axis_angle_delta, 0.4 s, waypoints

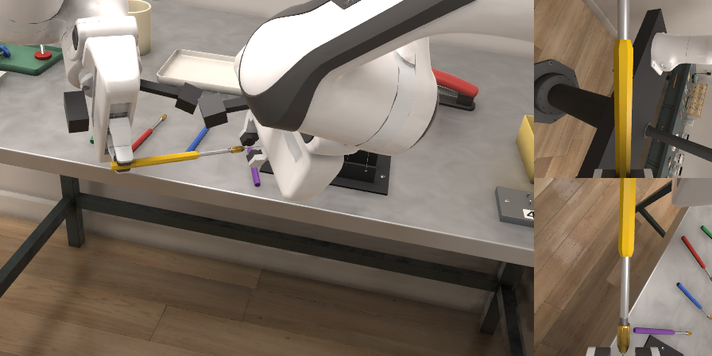R 563 -69 131, 14 50 -85, 67 58 46, 16. L 471 57 135, -64 -51 -58, -45 -37 82, 8. Camera -57 -245 516, 81 20 -56, 29 -95 8

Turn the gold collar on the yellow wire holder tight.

right position: -1.3 1.5 -0.2; rotation: 0.91 -0.37 0.17 13.5
left position: 0.1 -0.1 0.0; rotation: 0.25 0.15 0.96 0.2; gripper: 0.0
